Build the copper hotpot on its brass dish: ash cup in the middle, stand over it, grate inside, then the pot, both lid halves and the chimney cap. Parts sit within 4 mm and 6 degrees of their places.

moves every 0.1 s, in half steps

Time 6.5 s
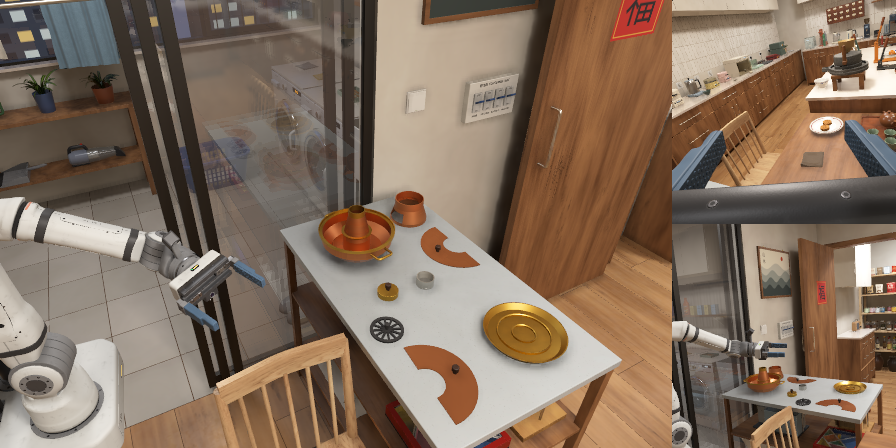C534 R458650411579508440439513422110e326612429

hold
E508510
E527535
E552567
E571594
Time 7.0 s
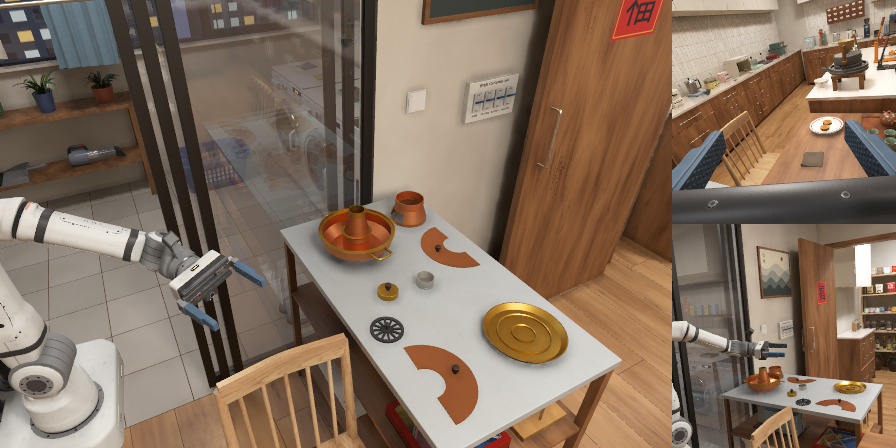C534 R458650411579508440439513422110e326612429

E578602
E568589
E544558
hold
hold
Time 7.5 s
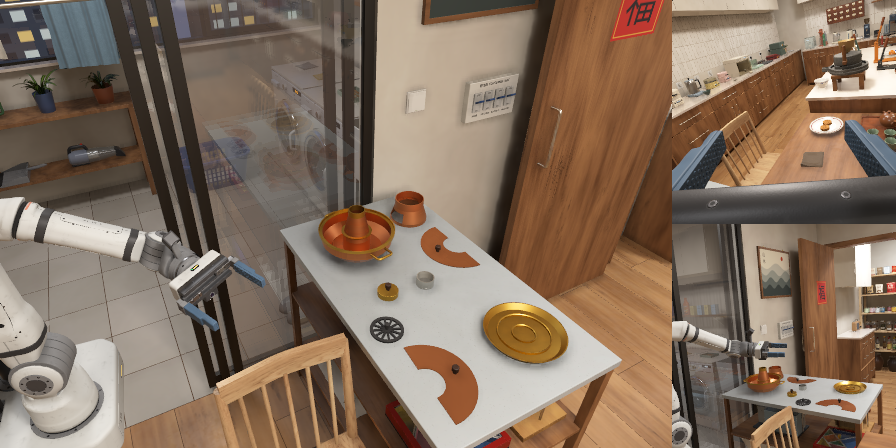C534 R458650411579508440439513422110e326612429

hold
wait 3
R500498500
R500492500e500492500
R500478500e500476500
R500460500e500462500
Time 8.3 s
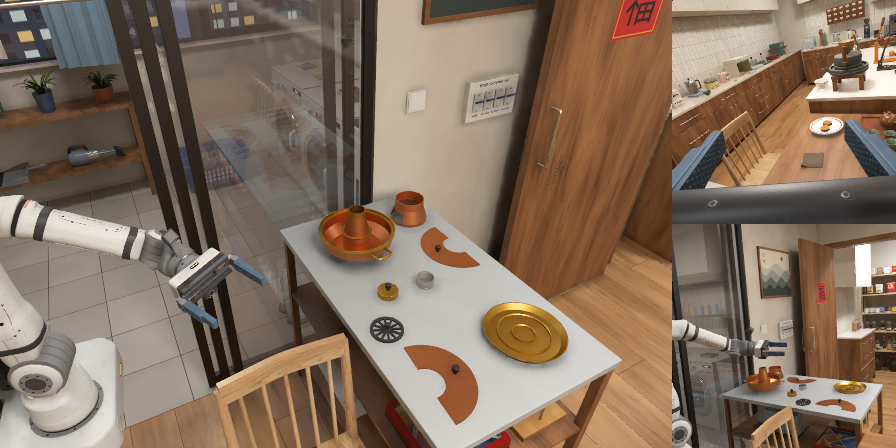C534 R458649411579508440439513422110e326610429

R500448500e497456501
R500448500e496456499
R500452500e498458499
R500458500e500458500
R500458500e500458500
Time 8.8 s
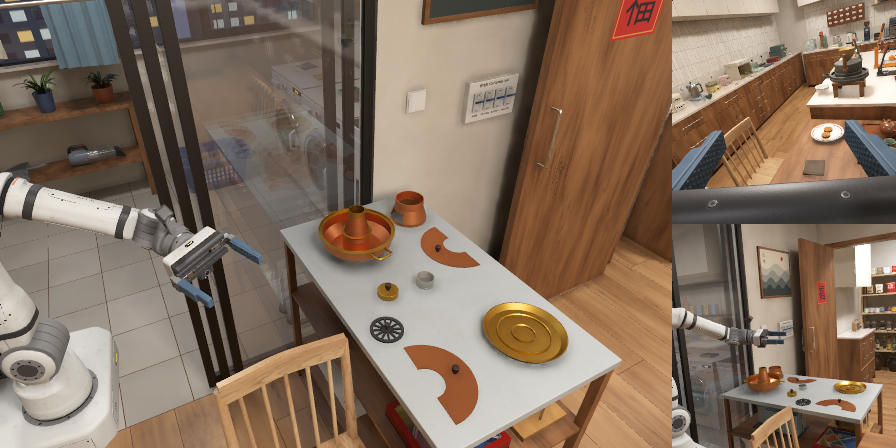C534 R458635411579508440439513422110e325598428

R500458500e500458500
R500458500e500458500
R500464500e502458501
R500476500e504460501
R500490500
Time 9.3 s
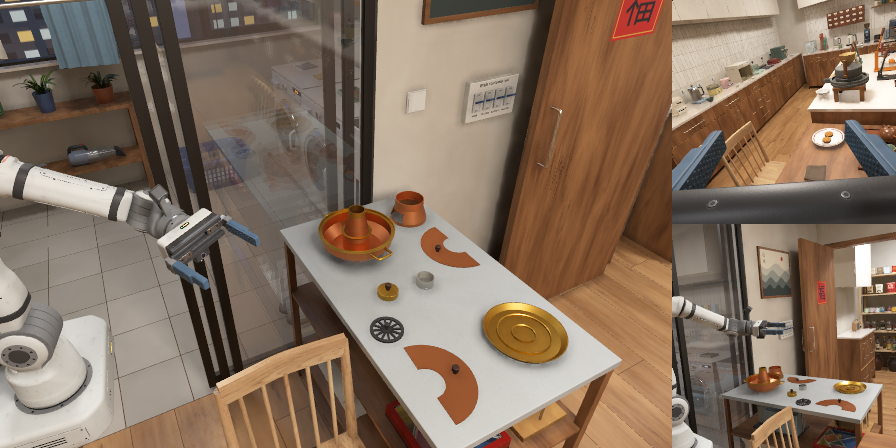C534 R458626411579508440439513422110e326587429

hold
hold
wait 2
B500500501
B500500506
B501500515
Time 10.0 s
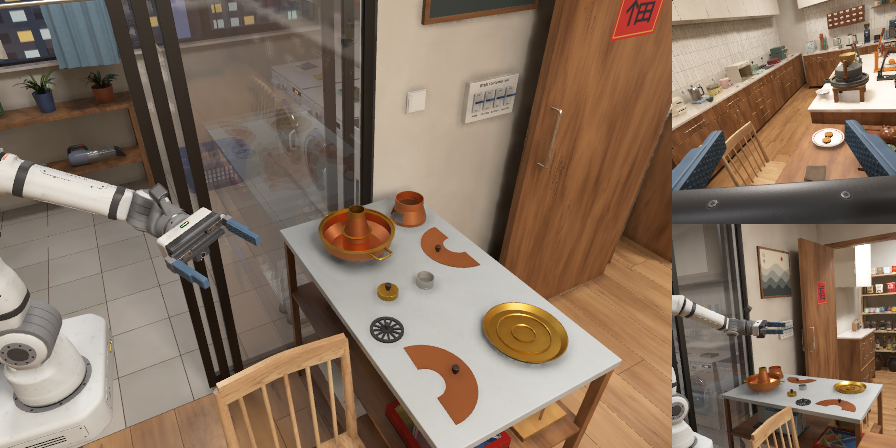C534 R458625411579508440439513422110e326587429

B501500528
B501500542
R499500502 B501500554
B502500566
R502500504 B503500577
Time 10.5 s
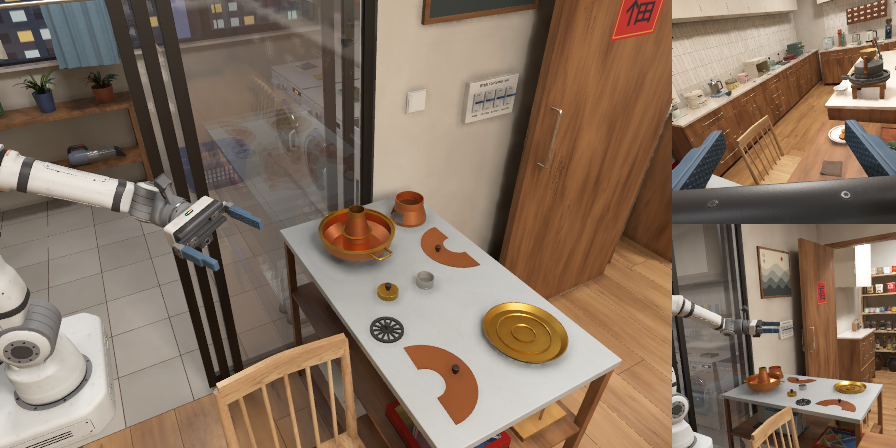C534 R459625425585508448448513416110e326587429

B503500588
B503501597
R499500501 B503501604
R500500503500498500500 B503501611
B503502617
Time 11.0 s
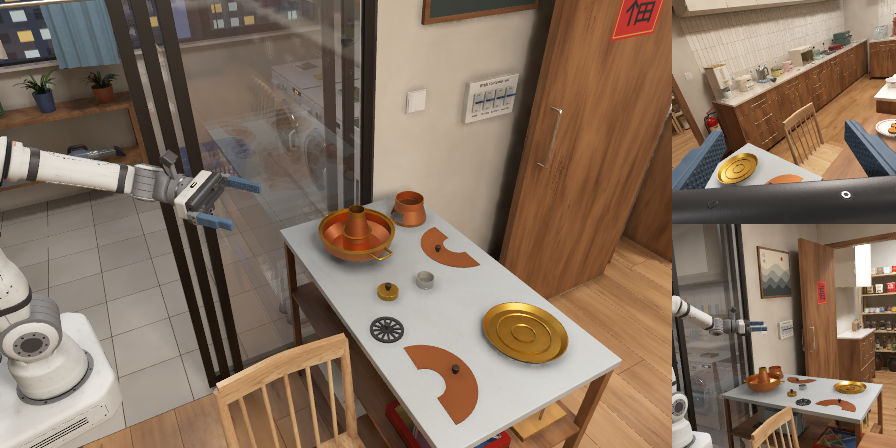C534 R457625455594508467466513407110e326587431

B505503622
R499500506 B504501621
B502500620
B503503615
B504505609
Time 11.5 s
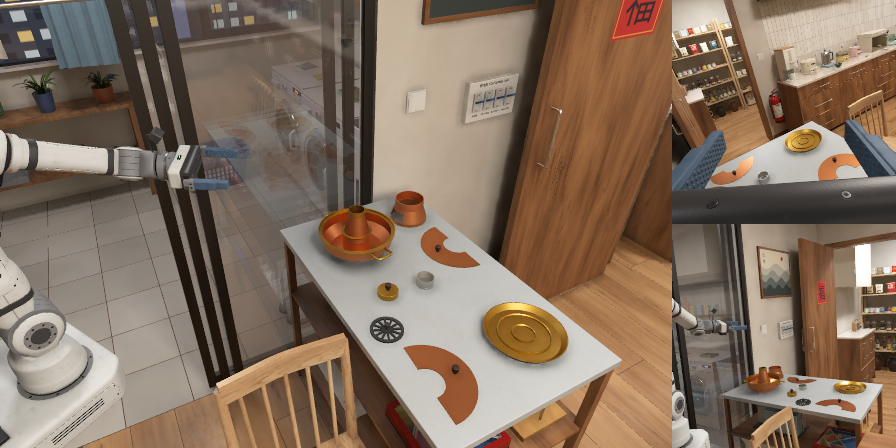C534 R440625500600508503502513401110e325587434

B501501600
B500502595
B504507582
R490504519 B502505570
B499501559
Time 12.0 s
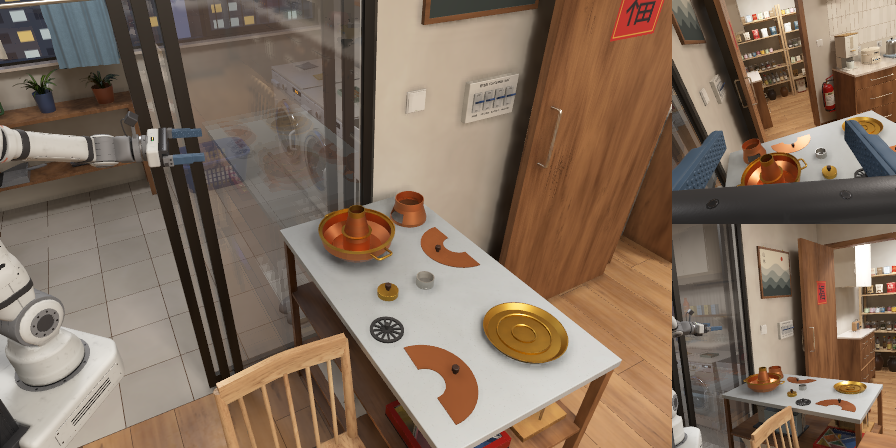C534 R416626533596507529528512405110e325587435

R513496479 B500504551
B500506541
B499504532
R508500492500502500500 B499504523
B501505511
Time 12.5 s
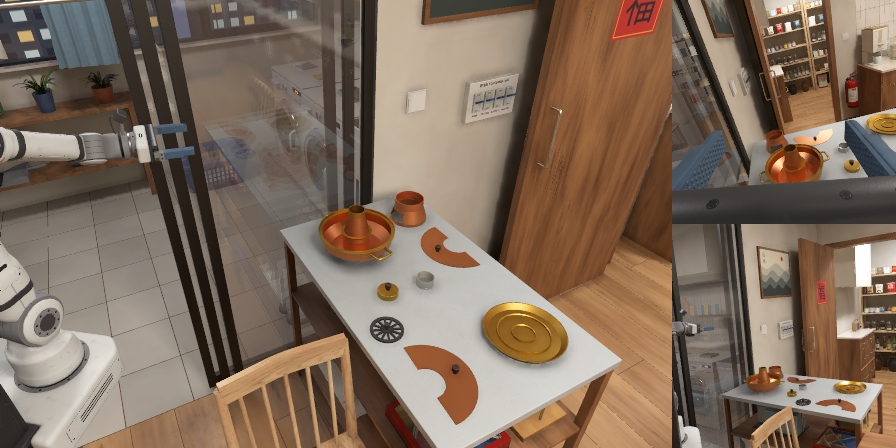C534 R408625539592508538537513408110e325587435

R498502506 B505505501
R502500502 B511505491
B517504478
B522503464
R500500504 B527502449
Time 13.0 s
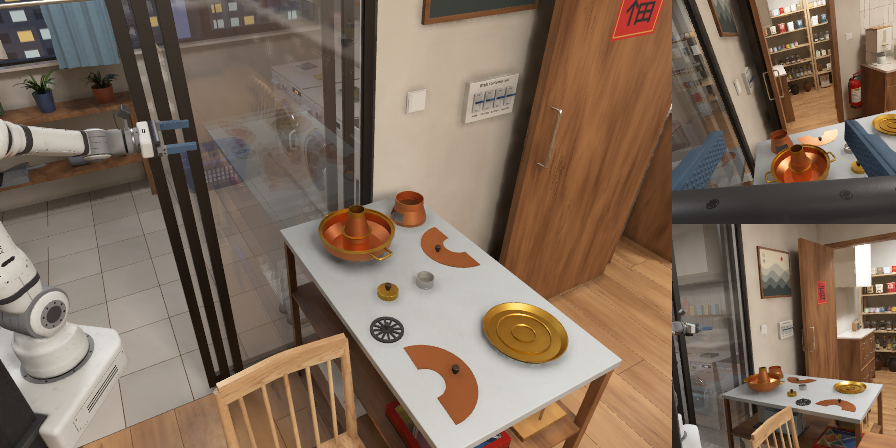C534 R408625547592507538537512408110e326587443

R504500498 B532501435
B537500423
B542498415
R502502502 B546497408
B549495402
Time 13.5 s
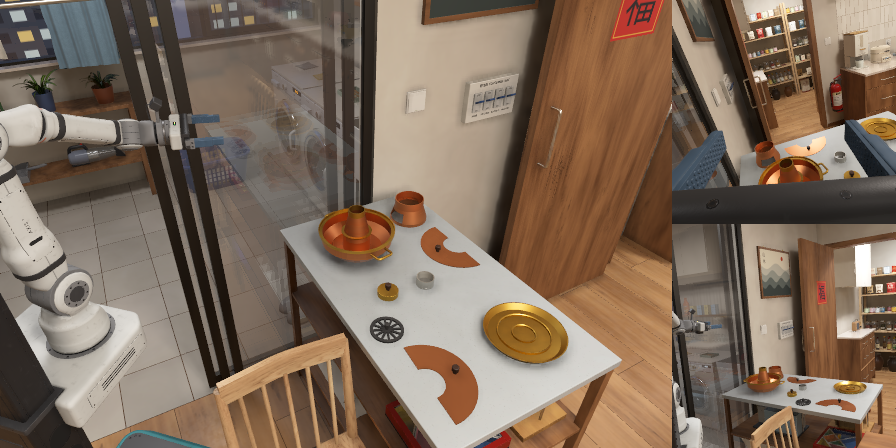C534 R428625554596507525524512404110e332587462

B553493400
B555492400
B555492401
B556490401
B559487406
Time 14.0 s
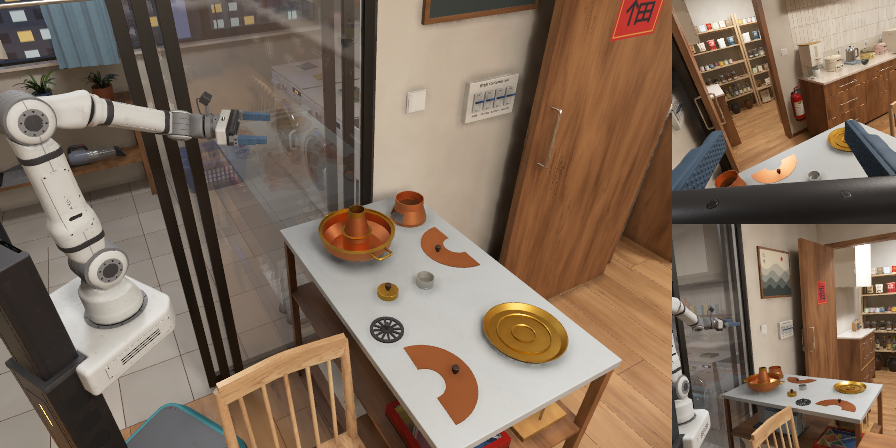C534 R460625552600507500499512401110e345587487

R511504501501502502500 B558488413
B555491421
B554488429
R504502500 B553485443
B547489450
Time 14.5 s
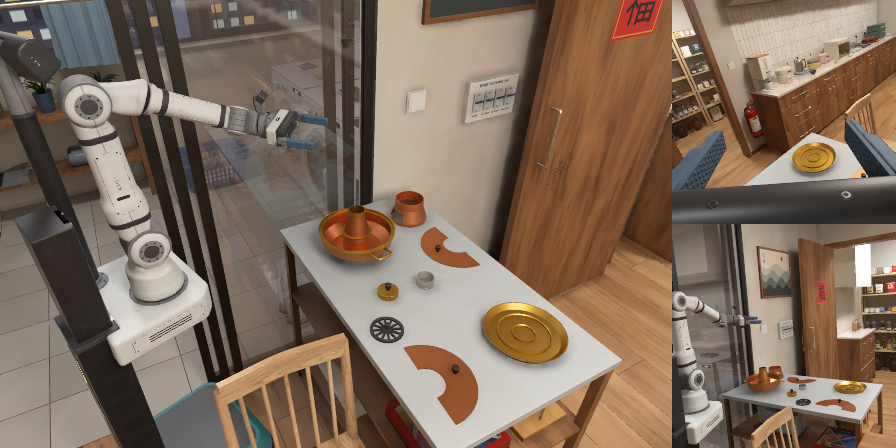C534 R497626541596508472472513405110e366587510

B542489454
B540486466
R510506497500498500500 B535485467
B529486469
R489494502 B524485475
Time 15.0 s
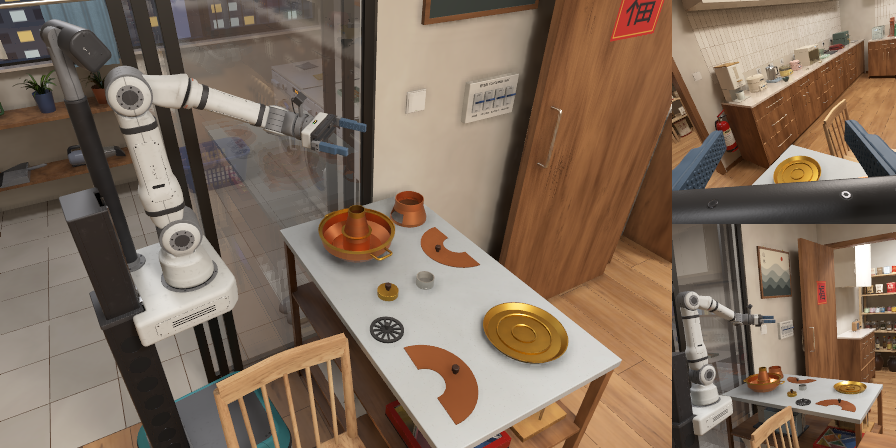C534 R516625532590507457457513411110e383587523

B519483484
R506502500 B513484490
B507483497
hold
hold
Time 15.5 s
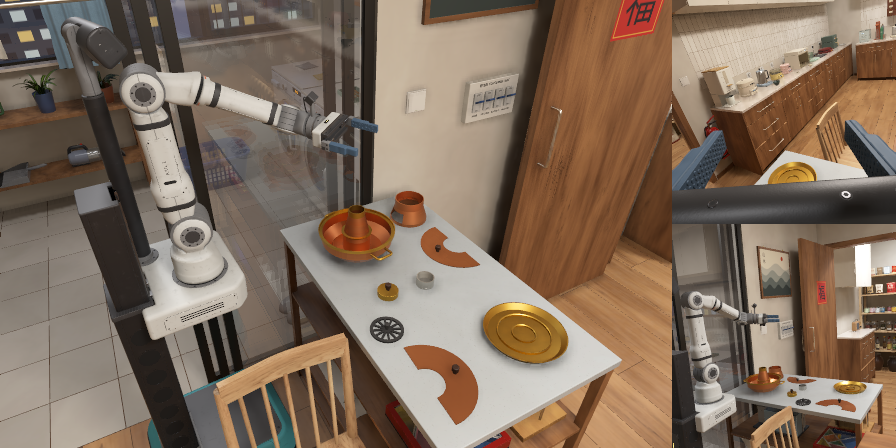C534 R522625530588507453453513413110e389587527

R501500496
R500500500
hold
hold
B501500500
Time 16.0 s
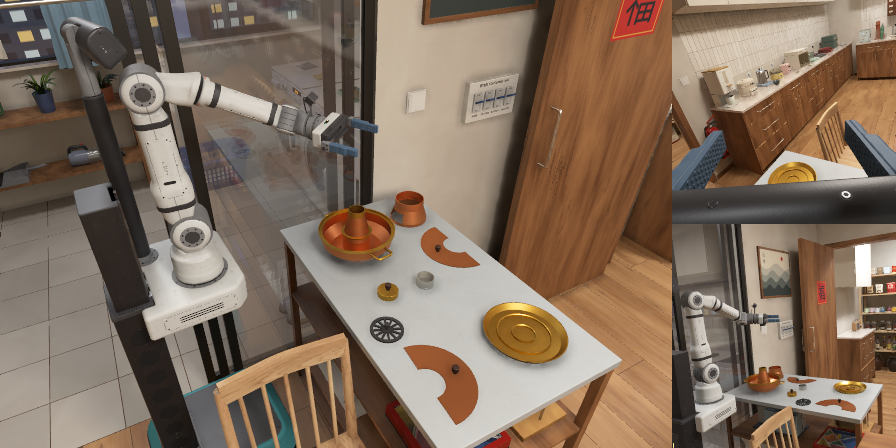C534 R522625530588507453453513413110e389587527

B507500498
B518500494
B529500490
B537501491
B539501488
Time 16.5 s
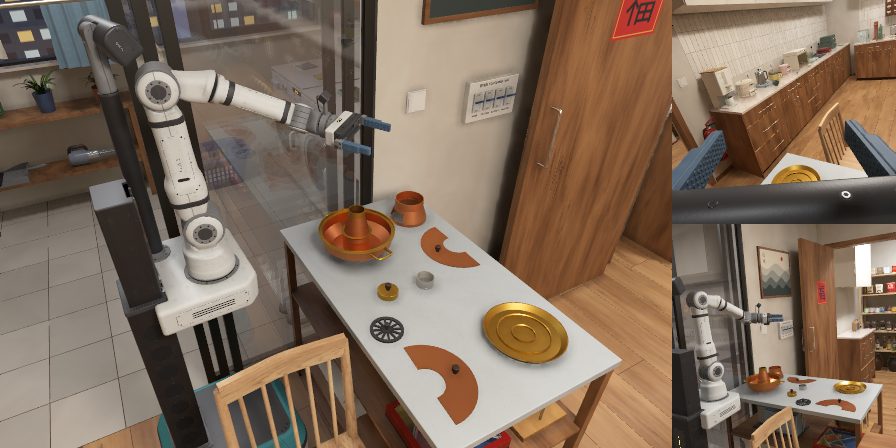C534 R532625532587507452451513414110e399587532

B535501486
B527501488
B515500492
hold
hold
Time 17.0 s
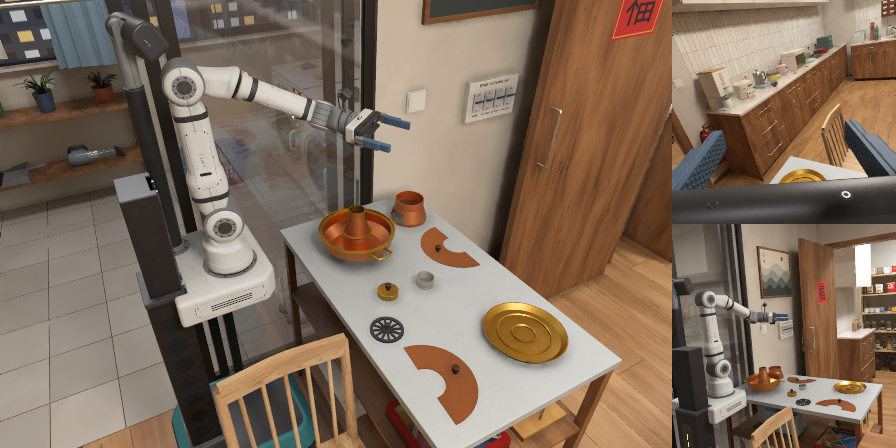C534 R543626535586507449449513415110e410587537

hold
hold
hold
hold
hold
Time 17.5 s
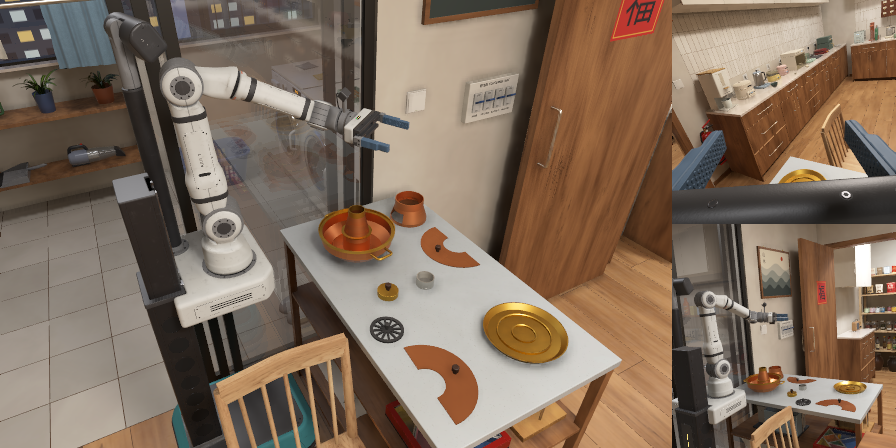C534 R542625535586507450449513415110e410587537

hold
R504514501500498503474 B500500500
R510530504502498507500
R522558508502494513500
R531582511504492517500
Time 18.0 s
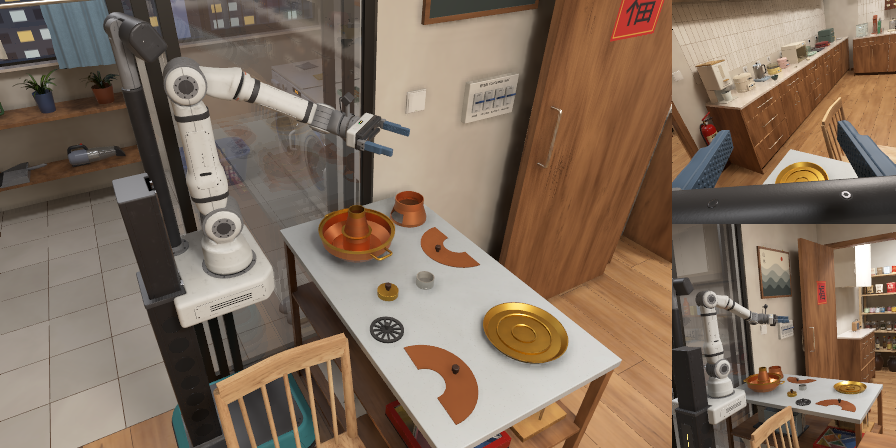C534 R545632536587512452450511414092e413586539

R532602512504490520500
R534610513504490522500
R534614516506488524500
R532616518506488524500
R528616516506488524500
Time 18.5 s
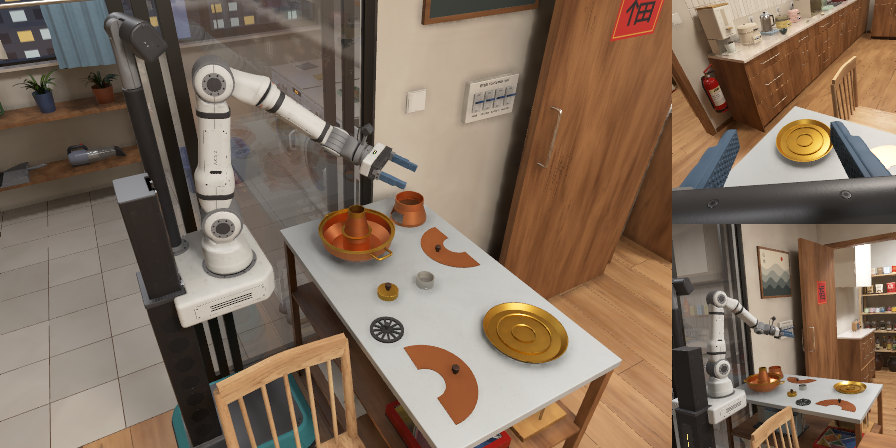C534 R553660539587531461457506410084e430587543

R525616517505488525500
R522616517505488525500
R522616517505488525500
R520616517506488524500
R517616517506488524500
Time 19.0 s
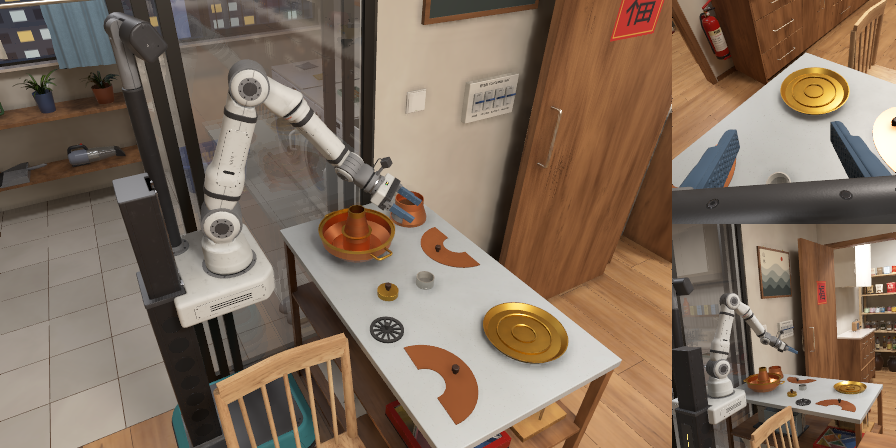C534 R559688543582550470465502406084e450592547

R514618517506488526500
R511618518506488526500
R508618518506486526500
R506614518506486526500
R504608517505488525500
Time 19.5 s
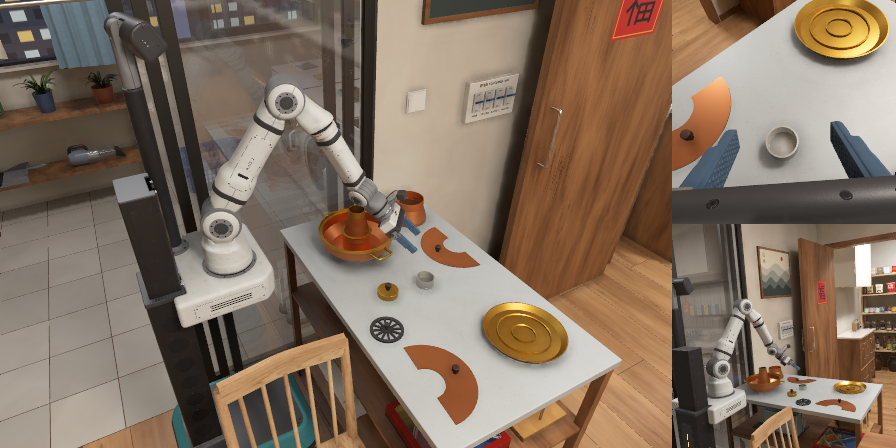C534 R562723548569571484477500403084e472603549

R503596515504490522500
R501572511504492517500
R498544506504494511500
R497518503
hold
